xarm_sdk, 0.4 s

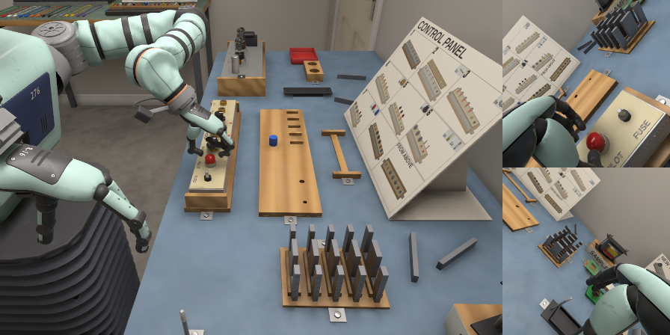R 397 -331 196, -1 0 -100, 100 0 -1, 81, tips 13 -10 103, 18 89 104, 3 90 105. L 469 13 57, 0 0 -100, -99 11 0, 18, tips 13 -18 90, 14 -61 92, 6 -37 63. Base. Camera 563 -573 457, -2 81 -59, 100 1 -1
right.set_servo_cartesian([397.1, -331.0, 195.7, -179.7, -0.1, 89.9])
right.set_gripper_position(850)
right.move_thumb(12.6, -10.3, 103.3)
right.move_index(17.8, 89.0, 104.3)
right.move_middle(3.4, 89.6, 105.3)
left.set_servo_cartesian([469.0, 13.1, 57.5, -179.9, 0.0, -96.3])
left.set_gripper_position(192)
left.move_thumb(13.4, -17.9, 90.3)
left.move_index(13.8, -60.8, 91.5)
left.move_middle(5.5, -36.5, 62.7)
base.move(0.0, 0.0, 0.0)

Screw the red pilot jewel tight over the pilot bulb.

right.set_servo_cartesian([397.1, -331.2, 195.6, -179.7, -0.1, 89.9])
left.set_servo_cartesian([469.3, 13.8, 47.7, -179.9, 0.0, -96.3])
left.set_gripper_position(195)
left.move_thumb(13.5, -17.5, 90.0)
left.move_index(13.8, -60.9, 91.2)
left.move_middle(5.5, -36.6, 62.9)
